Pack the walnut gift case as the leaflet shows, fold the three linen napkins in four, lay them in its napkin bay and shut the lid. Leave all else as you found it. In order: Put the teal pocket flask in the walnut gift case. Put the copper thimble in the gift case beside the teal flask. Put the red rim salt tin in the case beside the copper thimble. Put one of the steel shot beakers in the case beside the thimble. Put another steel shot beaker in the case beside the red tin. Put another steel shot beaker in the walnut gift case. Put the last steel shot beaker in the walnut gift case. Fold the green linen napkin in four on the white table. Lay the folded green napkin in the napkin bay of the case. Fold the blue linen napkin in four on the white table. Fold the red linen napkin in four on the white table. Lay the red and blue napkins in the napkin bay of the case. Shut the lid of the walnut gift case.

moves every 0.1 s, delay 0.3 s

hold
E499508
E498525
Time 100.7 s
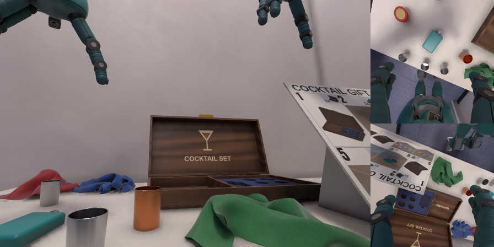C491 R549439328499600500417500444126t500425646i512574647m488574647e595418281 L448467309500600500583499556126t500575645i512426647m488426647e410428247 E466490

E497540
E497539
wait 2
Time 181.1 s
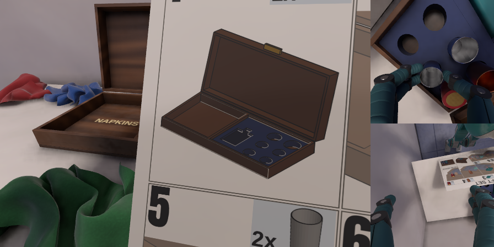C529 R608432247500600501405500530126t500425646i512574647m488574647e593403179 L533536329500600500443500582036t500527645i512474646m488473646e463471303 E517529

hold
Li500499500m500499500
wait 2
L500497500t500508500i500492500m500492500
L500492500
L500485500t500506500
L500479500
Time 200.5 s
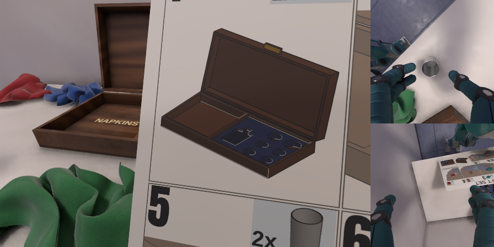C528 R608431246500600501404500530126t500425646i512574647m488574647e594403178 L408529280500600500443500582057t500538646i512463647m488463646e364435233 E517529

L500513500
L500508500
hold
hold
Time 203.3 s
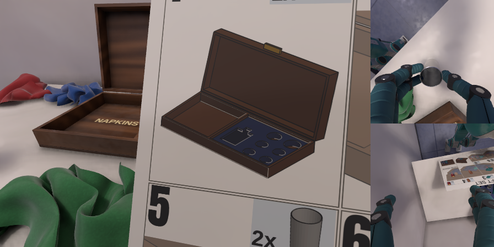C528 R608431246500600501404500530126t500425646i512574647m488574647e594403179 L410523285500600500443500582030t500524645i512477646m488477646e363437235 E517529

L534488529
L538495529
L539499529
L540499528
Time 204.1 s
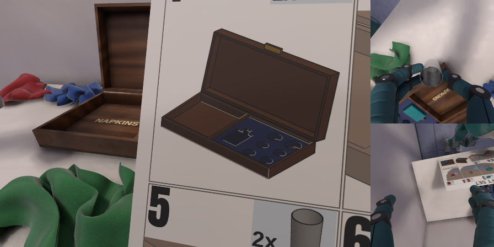C529 R608432247500600501405500530126t500425646i512574647m488574647e593403179 L437511310500600499443500582030t500524645i512477646m488477646e374450275 E517529

L545500518
L546500513
L547500507
L548501502
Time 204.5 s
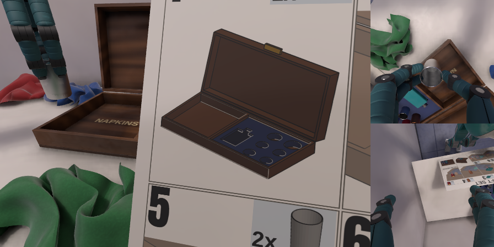C529 R608432247500600501405500530126t500425646i512574647m488574647e593403179 L455511321500600499443501582030t500524645i512477646m488477646e389455291 E517529

L549500497
L548501494
L548501493e541499514
L548501492
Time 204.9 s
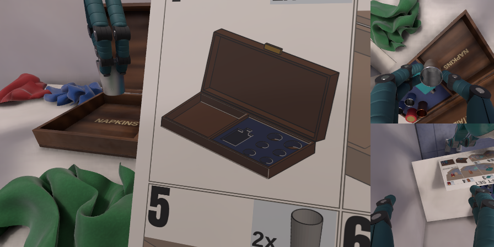C529 R608432247500600501405500530126t500425646i512574647m488574647e593403179 L476511323500600499443500582030t500524645i512477646m488477646e407458301 E517529

L548500492
L548500492
L548501492
L548501492
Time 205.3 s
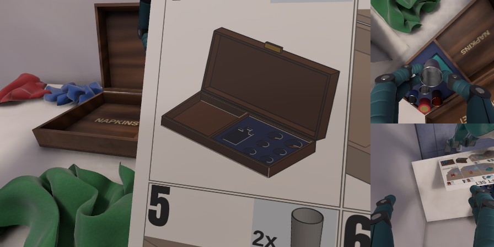C528 R608431246500600501404500530126t500425646i512574647m488574647e594403179 L497511318500600499443500582030t500524645i512477646m488477646e426457305 E517529

L547501492
L543503493
L532511494
L520520496
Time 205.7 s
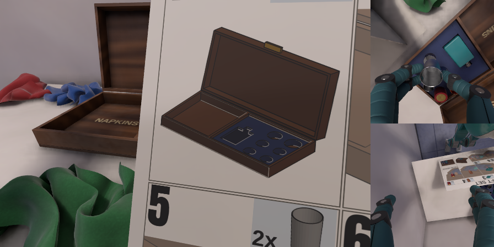C528 R608431246500600501404500530126t500425646i512574647m488574647e594403178 L518511315500600499443500582030t500524645i512477646m488477646e446458305 E517529

L510523498
L503520500
L500515500
L499510500
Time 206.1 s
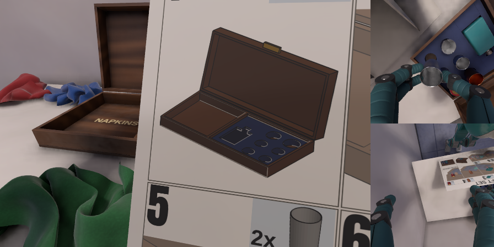C528 R608432247500600501404500529126t500425646i512574647m488574647e594404180 L529519313500600499442500582030t500524645i512477646m488477646e455463304 E517529

L500505500
hold
hold
hold
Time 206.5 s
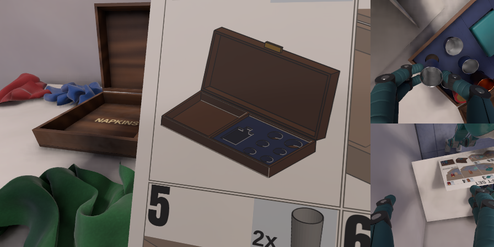C528 R608431246500600501404500530126t500425646i512574647m488574647e594403178 L530523313500600500443500582030t500524645i512477646m488477646e456464304 E517529

L499503500
L499506500
L499510500
L500513499
L500513499
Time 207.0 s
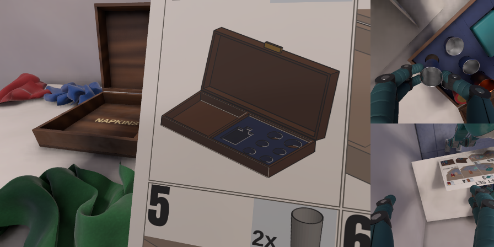C528 R608431246500600501404500530126t500425646i512574647m488574647e594403178 L530524313500600500443500582030t500524645i512477646m488477646e456465304 E517529

L500511500
L500510500
L500510500
L500510500
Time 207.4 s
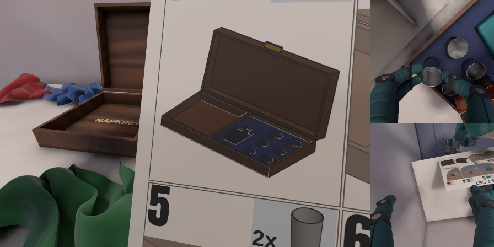C528 R608431246500600501404500530126t500425646i512574647m488574647e594403178 L530529313500600500443500582030t500524645i512477646m488477646e456468304 E517529

L500509500
L500508500
L500506500
hold
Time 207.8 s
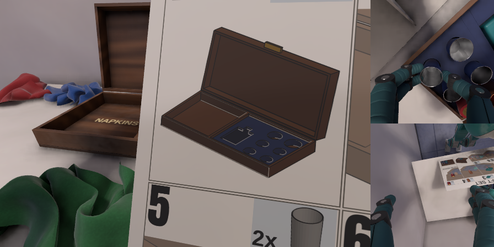C528 R608431246500600501404500530126t500425646i512574647m488574647e594403178 L530534313500600499443500582030t500524645i512477646m488477646e456470304 E517529

L499502500
hold
hold
Lt500493498i500506498m500506498
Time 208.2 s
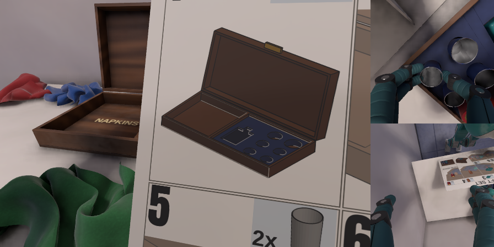C528 R608431246500600501404500530126t500425646i512574647m488574647e594403178 L530536313500600500443501582029t500523645i512477646m488477646e456471304 E517529

Lt500498500i500502500m500502500
Lt500501500i500499500m500499500
Lt500502500i500498500m500498500
Lt500503500i500497500m500497500
Lt500504500i500496500m500496500
Li500496500m500496500
Lt500503500i500497500
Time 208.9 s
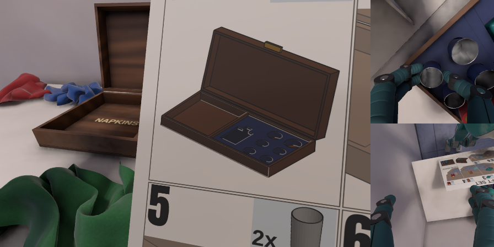C528 R608431246500600501404500530126t500425646i512574647m488574647e594403179 L530536313500600500443500582035t500527645i512475646m488474646e456471304 E517529

Li500498500m500498500
hold
Lt500501500
Li500499500
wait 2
L500496500
L500492500
L501485500
L501478500
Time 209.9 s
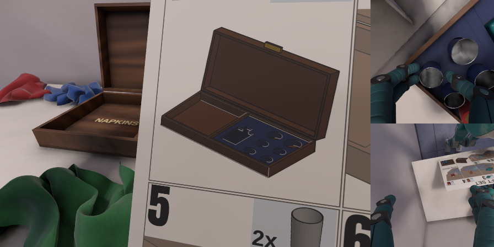C528 R608431246500600501404500530126t500425646i512574647m488574647e594403178 L530536313500600500443500582043t500531645i512470646m488470646e456471304 E517529

L500473500
L498472500
L494471501
L488471502
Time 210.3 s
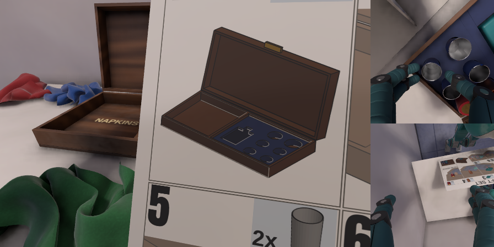C528 R608431246500600501404500530126t500425646i512574647m488574647e594403178 L530528313500600500443500582043t500531645i512470646m488470646e456466304 E517529

L476475502
L466480503
L459483504
L457486504
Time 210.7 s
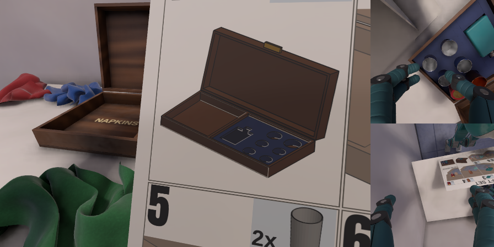C529 R608432247500600501404500529126t500425646i512574647m488574647e594404180 L525517314500600500442500582043t500531645i512470646m488470646e449461305 E517529

L459487504
L461488504
L467490503
L474492502
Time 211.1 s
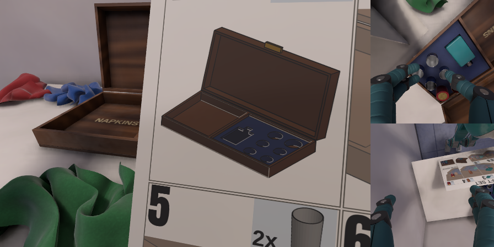C528 R608431246500600501404500530126t500425646i512574647m488574647e594403178 L509509315501600500443500582043t500531645i512470646m488470646e432456305 E517529

L482495501
L489497501
hold
hold
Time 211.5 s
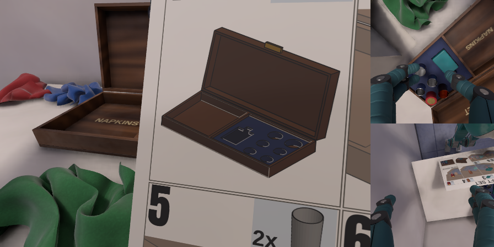C528 R608431246500600501404500530126t500425646i512574647m488574647e594403178 L496505316501600500443500582043t500531645i512470646m488470646e421454303 E517529

hold
L497500498t500509500i500491500m500491500
L493500496t500517500i500483500m500483500
L488500492t500524500i500476500m500476500
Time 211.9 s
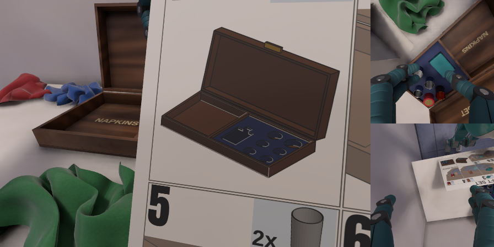C528 R608431246500600501404500530126t500425646i512574647m488574647e594403178 L494504316500600500443500582043t500531645i512470646m488470646e420454303 E517529

L482499488t500524500i500476500m500473500
L476499483t500527500i500473500m500477500
L470499479t500518501i500479500m500483500
L466499476m500490500
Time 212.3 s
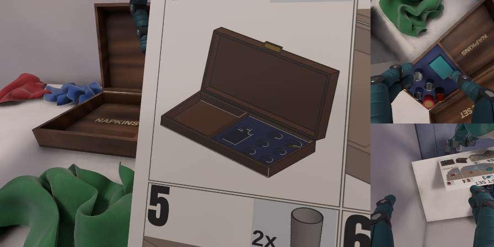C528 R608431246500600501404500530126t500425646i512574647m488574647e594403178 L490504313500600500443500582083t500551646i512451647m488451647e415454302 E517529

L464498474t500505499m500493499
L464498475
L467499477t500502499
L473499481
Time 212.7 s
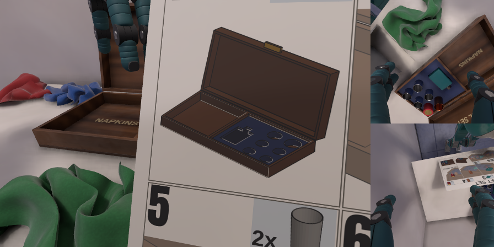C528 R608431246500600501404500530126t500425646i512574647m488574647e594403178 L477504304501600500443500582126t500573646i512426647m488428647e400452295 E517529

L480499486
L487500490
L492500494
L496500498
